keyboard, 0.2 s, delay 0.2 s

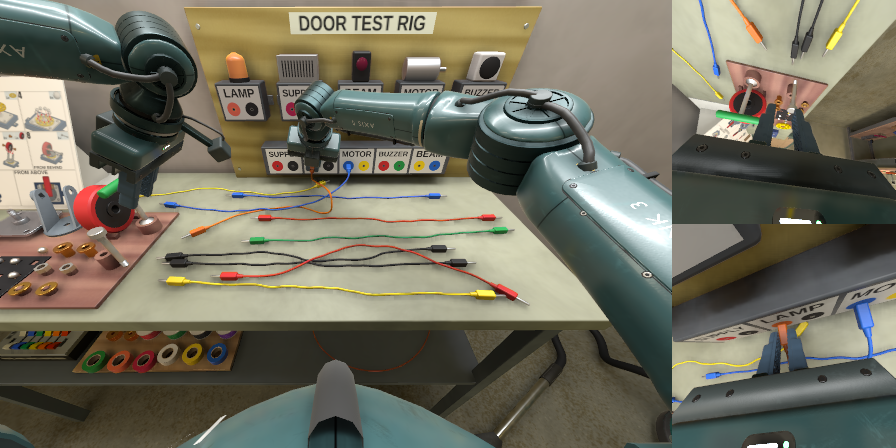R -62 264 555, -14 81 58, 99 17 0, 11. L -309 189 302, -57 82 0, 0 0 -100, 24. Base. Head 0 40. Camera 337, 0 64 77, 100 0 0

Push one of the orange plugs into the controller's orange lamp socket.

R> d1 r3 s11 k2 z13 B 1 0 0.0
